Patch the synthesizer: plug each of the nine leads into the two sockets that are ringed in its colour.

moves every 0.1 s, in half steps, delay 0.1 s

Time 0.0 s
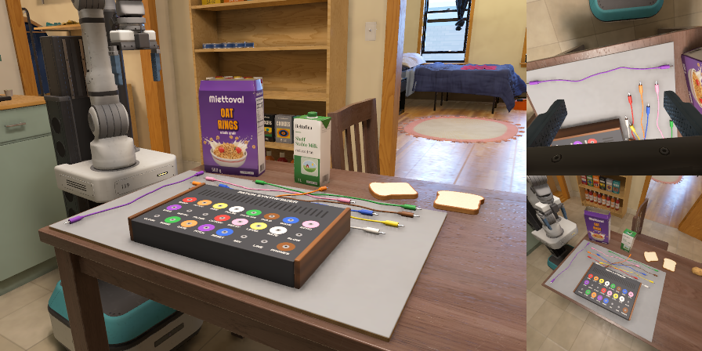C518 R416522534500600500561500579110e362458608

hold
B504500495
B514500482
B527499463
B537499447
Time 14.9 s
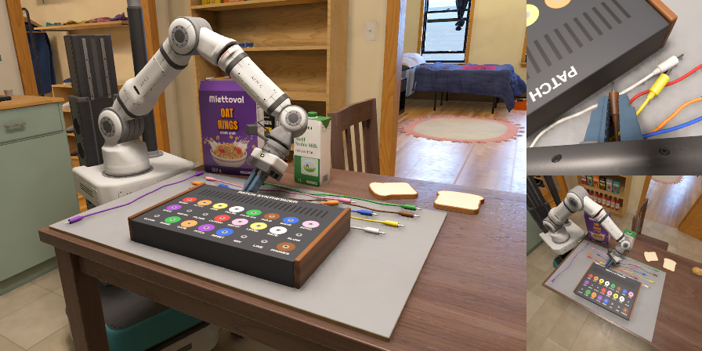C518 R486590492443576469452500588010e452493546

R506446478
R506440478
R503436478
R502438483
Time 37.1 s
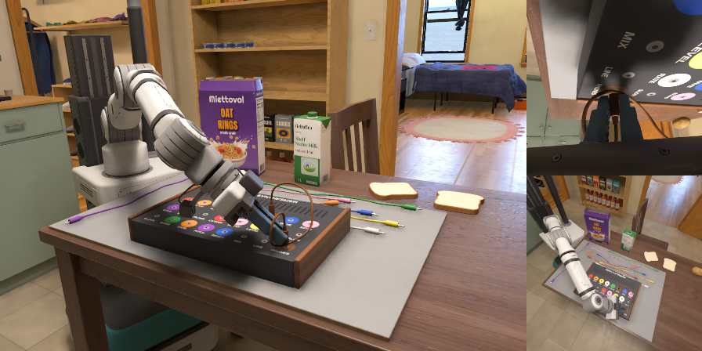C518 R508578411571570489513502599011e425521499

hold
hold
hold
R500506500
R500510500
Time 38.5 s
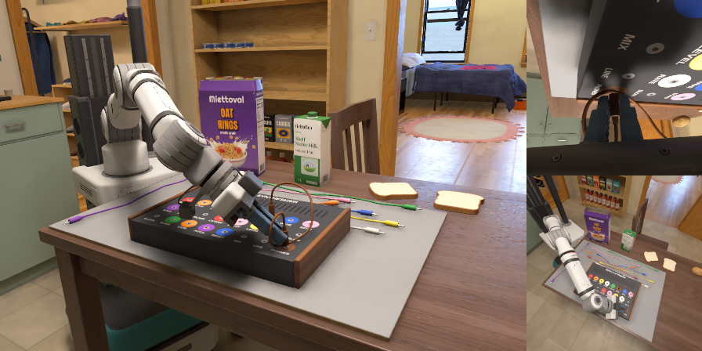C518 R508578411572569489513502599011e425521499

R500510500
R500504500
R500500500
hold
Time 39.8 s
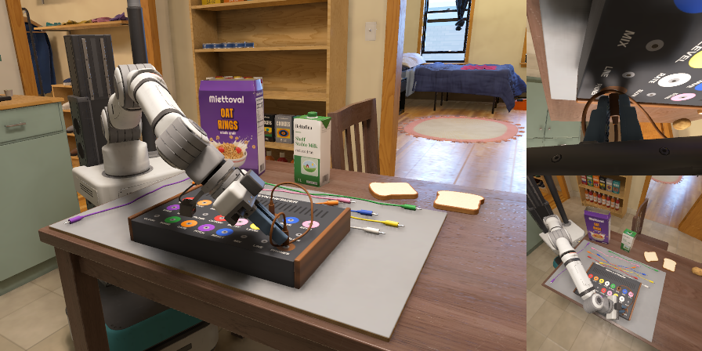C518 R508578411570571490513502599011e426521499

R498476501
R498470501499502498500
R500474500499514498500
R500496500500530500500
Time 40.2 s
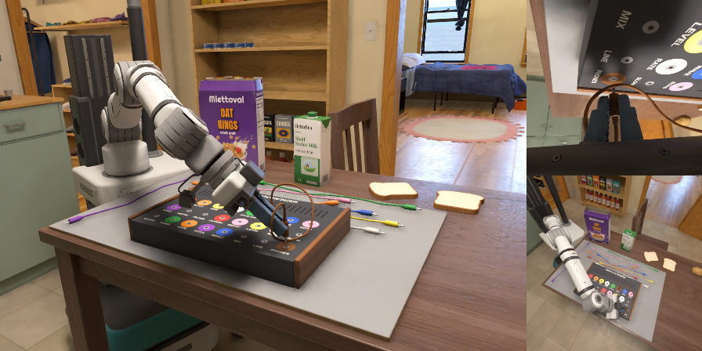C518 R508574411570571486517502598011e425518501

R500500500500542500500
R497496502500550500500
R498496501501552502500
R500496503500550503500
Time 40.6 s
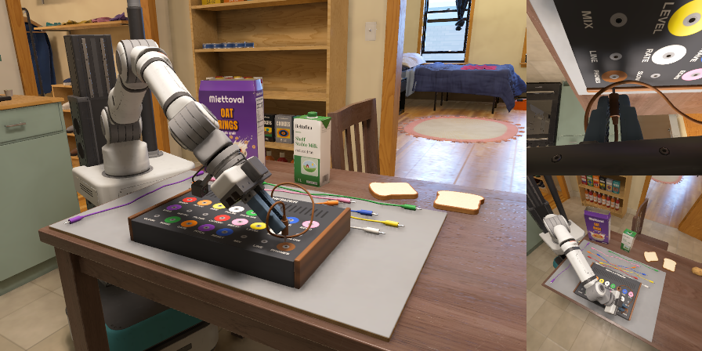C518 R508573411561570464550502587011e427505509

R501498502498542501500
R501498502500536500500
R500498500500530500500
R501498502500526500500
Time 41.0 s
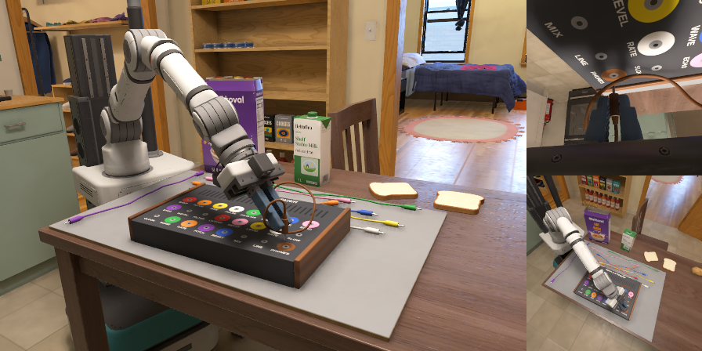C518 R508573411549571449570502571011e430502513

R501498502502526499500
R501500502502524499500
R500500500500524500500
R500500500500522500500
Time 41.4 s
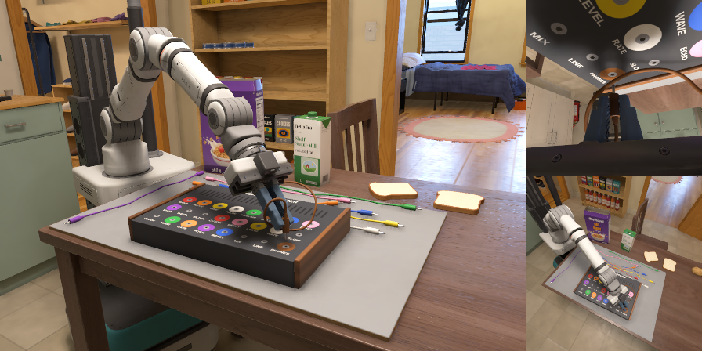C518 R508573411538571440584502555011e433501516

R500500500500518500500
R497500500500512500500
R498498501500506500500
hold
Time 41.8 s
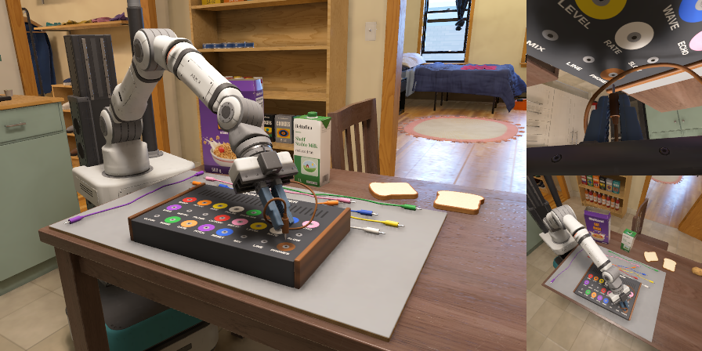C518 R508573411532571437588502547011e435501517

hold
R500500500
hold
hold
R500500500
R501502502
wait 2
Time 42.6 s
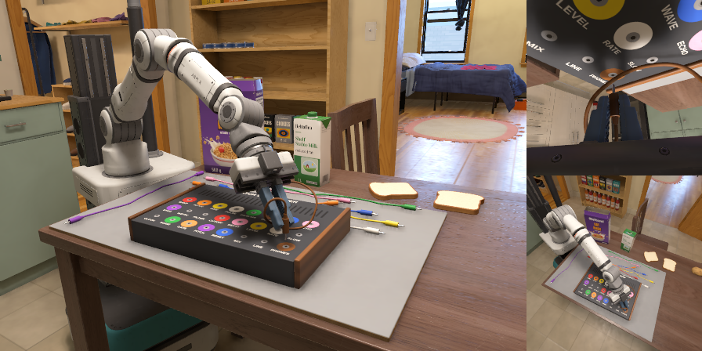C518 R508573411531571437589502546011e435502517

hold
R497500500
R498504497504500499500
R498506497506500501500
R499510498
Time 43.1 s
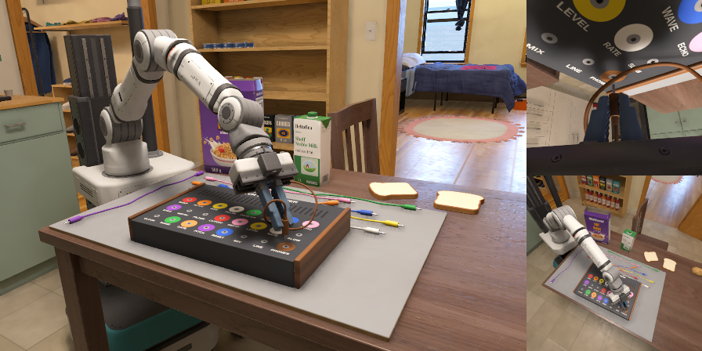C518 R508574411532572438589501546011e435502517

R500510500
R498512501
R500512500
R500510500
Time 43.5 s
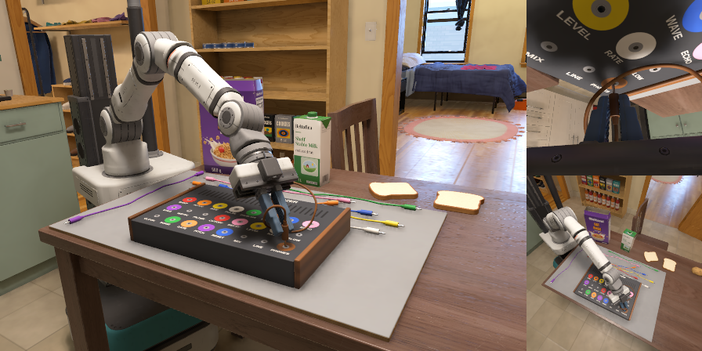C518 R508576411531572438588501547011e435503516

R500512500
R498514501
R498516501
R497520500
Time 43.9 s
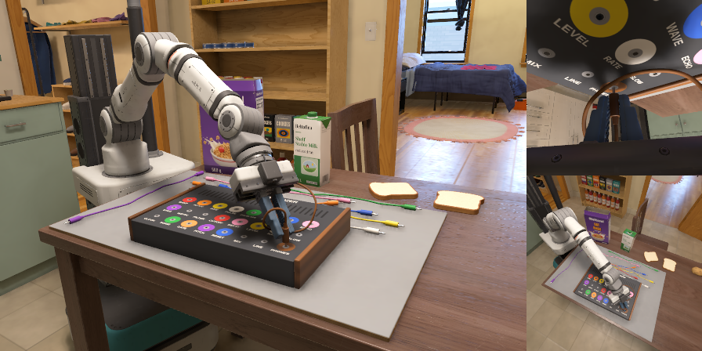C518 R508577411532571438588501547011e436504516

R497520500
R497522500
R497528500
R497530500
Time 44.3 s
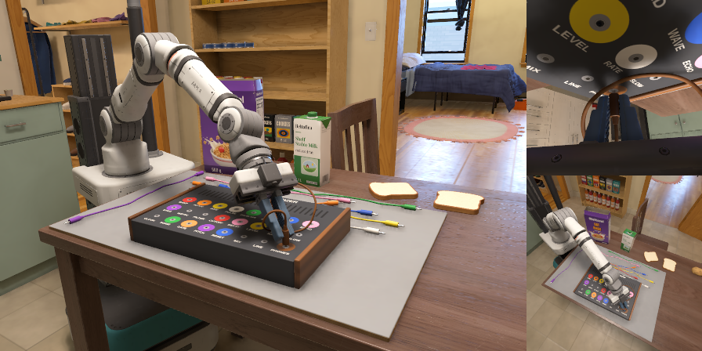C518 R508578411532571437588501547011e436504516

R497526500
R499520498
R499516498
R499510498
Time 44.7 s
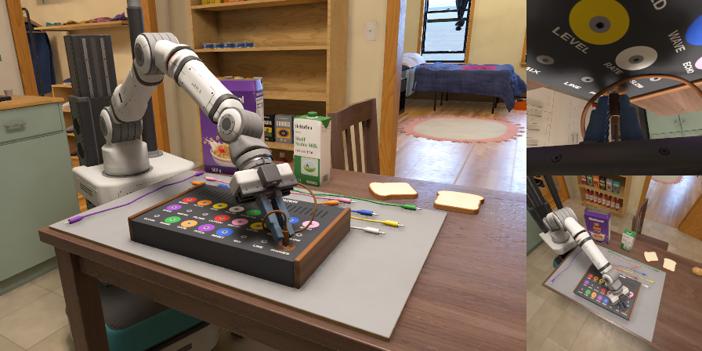C518 R508578411532571437588501547011e436504516

R497506500
R497504500
hold
hold
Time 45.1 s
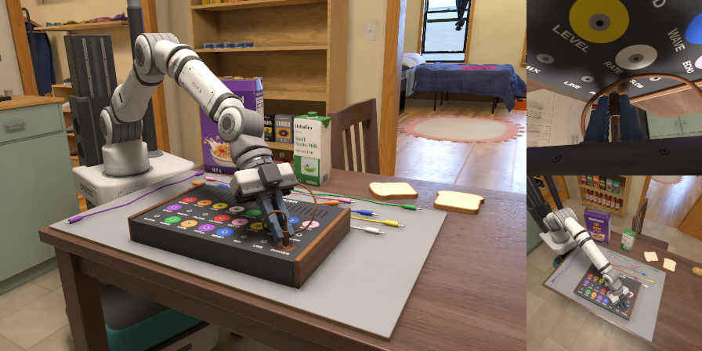C518 R508578411532572438588501547011e436504516

R497506500
R498510501500500500500
R498516501
R498520501
R498524501
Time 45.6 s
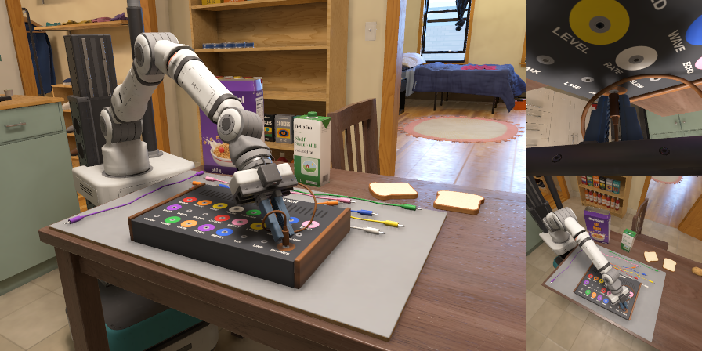C518 R508578411533570437588501547011e436504516

R499530498
R499532498
R499528498
R499522498
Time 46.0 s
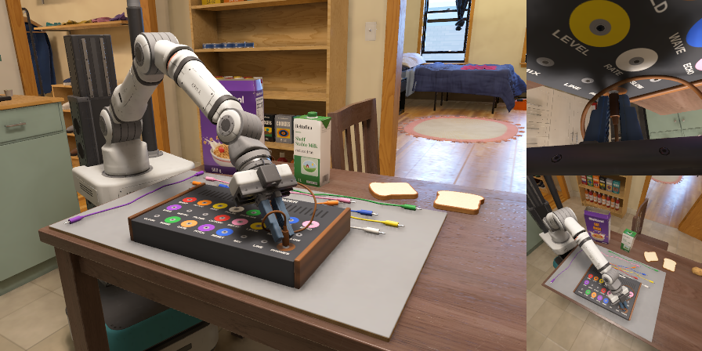C518 R508579411533570437588501547011e436504516

R499516498
R499510498
R499506498
R499502498
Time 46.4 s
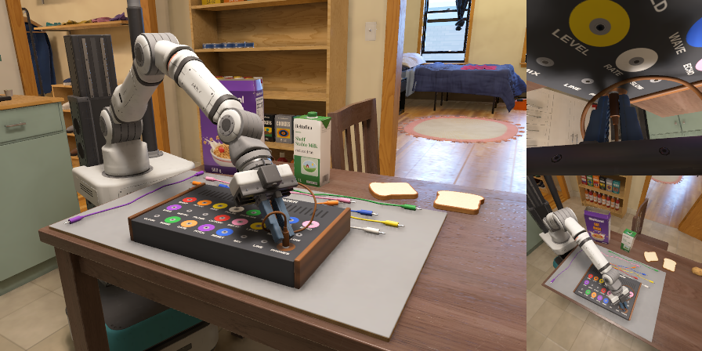C518 R508579411533571438588501547011e436504516

R498500501
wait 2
R498502501
R498506501500500500500
R498510501
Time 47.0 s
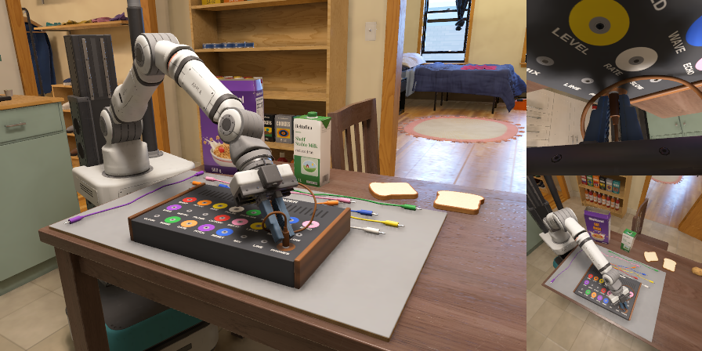C518 R508579411532571438588501547011e436504516

R498516501
R498520501
R500526500
R500530500
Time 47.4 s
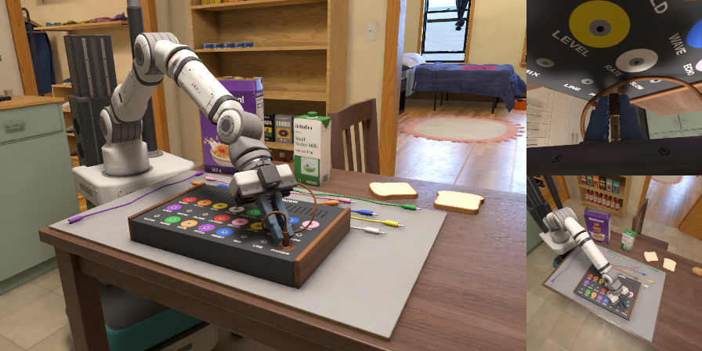C518 R508579411533570437588501547011e436504516

R500532500
R500528500
R500522500
R500516500
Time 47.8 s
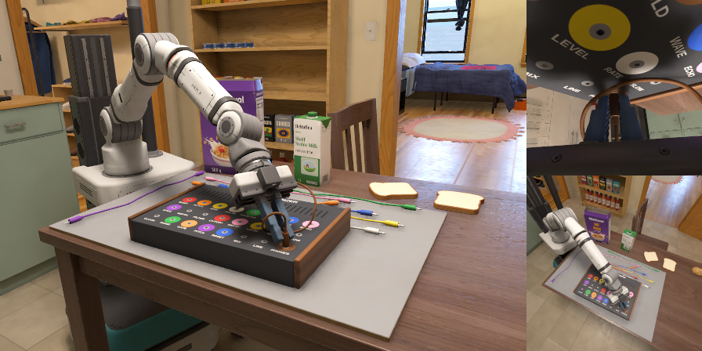C518 R508579411533570437588501547011e436504516

R500510500
R500506500
R498500501
R498496501
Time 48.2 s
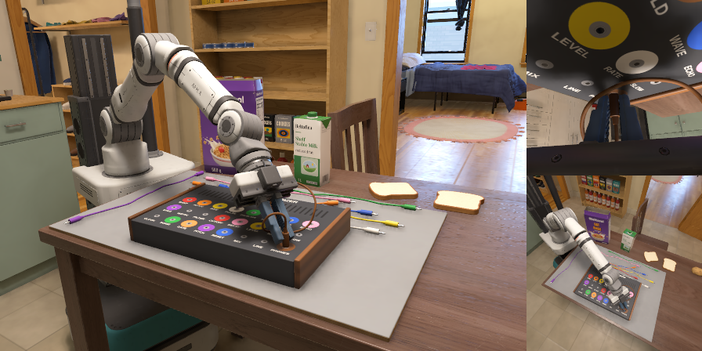C518 R508579411533571437588501547011e436504516

hold
hold
R498498501
R498502501
R498508501
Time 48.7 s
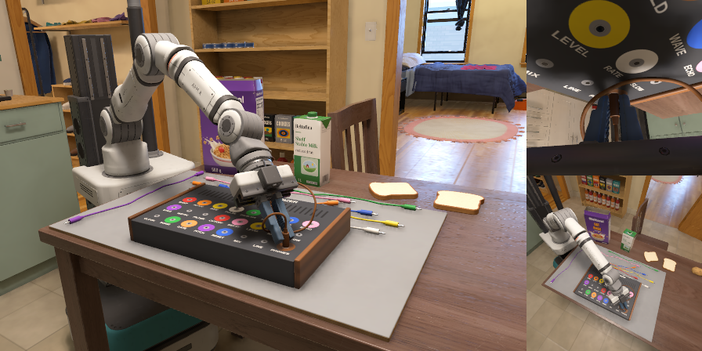C518 R508579411532571438588501547011e436504516

R498512501500500500500
R498518501
R497522500
R497528500
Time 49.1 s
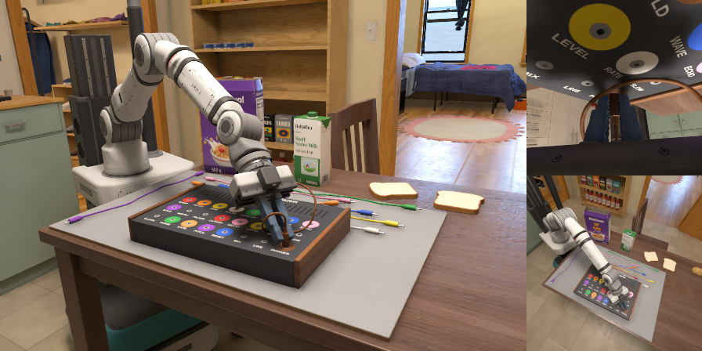C518 R508579411533570437588500547011e436504515

R497530500
R499526498
R499522498
R499516498
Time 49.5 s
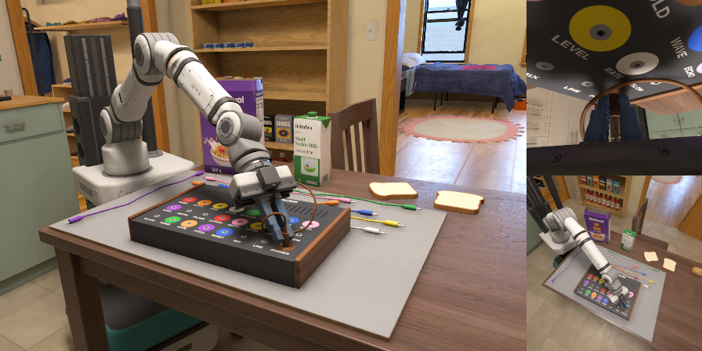C518 R508579411534570437588500547011e436504515

R499512498
R499506498
R499502498
R497498500
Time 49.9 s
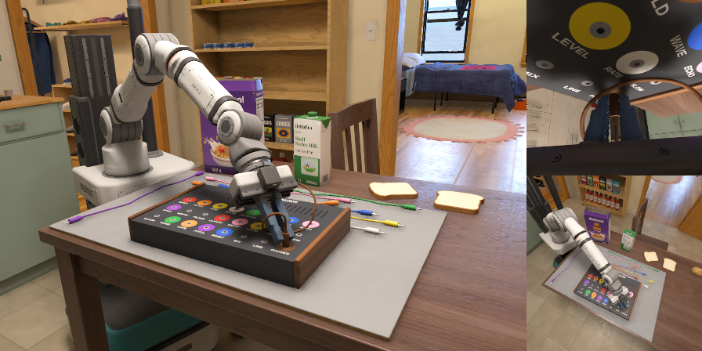C518 R508579411533571438588500547011e436504516

R498496501
hold
hold
R498494501
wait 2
R497494500500500500512
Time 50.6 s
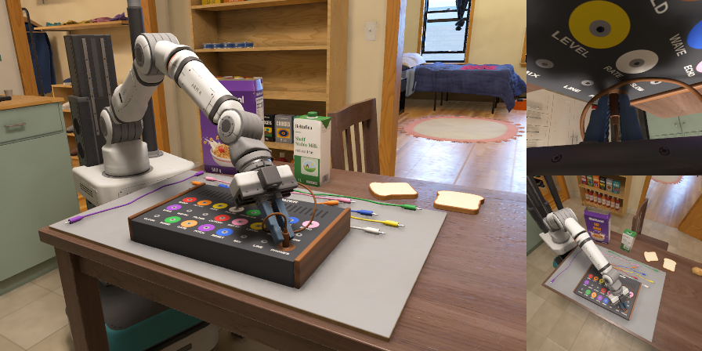C518 R508579411533571438588501547011e436504516

R497496500
R497498500
R498498501
R497492510
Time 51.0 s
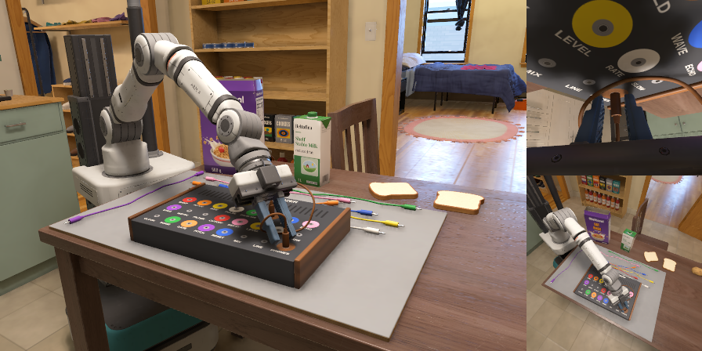C518 R508579411533571438588500547022e436504516

R491476522
R480450540497496502500
R469430558495490506500
R462418569492480516500
